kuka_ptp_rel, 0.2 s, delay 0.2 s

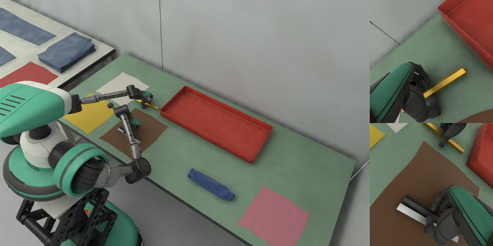R joints 48 13 -56 94 27 -97 57, 465 12 13, -34 1 -94, 94 -3 -34, 3, tips 18 33 107, 18 58 108, 6 45 63, -10 43 56, -22 42 51. L joints 68 7 -62 42 28 -54 47, 710 83 -3, 2 -1 -100, -99 -12 -2, 15, tips 17 -26 107, 17 -68 108, 6 -44 74, -10 -40 66, -22 -39 59. Torso joints 253. Base. Camera -198 -805 1274, 55 36 -76, 58 -82 3

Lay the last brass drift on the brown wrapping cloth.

R: PTP_REL {A1 -0.10, A2 0.04, A3 -0.04, A4 0.04, A5 -0.05, A6 0.06, A7 0.03}
R: GRIP(0.0)
L: PTP_REL {A1 0.02, A2 -0.04, A3 0.01, A4 -0.11, A5 0.02, A6 0.05, A7 -0.04}
L: GRIP(8.1)
L: SET_thumb({thumb_x 0.0, thumb_y 1.0, thumb_z 0.1})
L: SET_index({index_x 0.5, index_y 2.7, index_z 0.0})
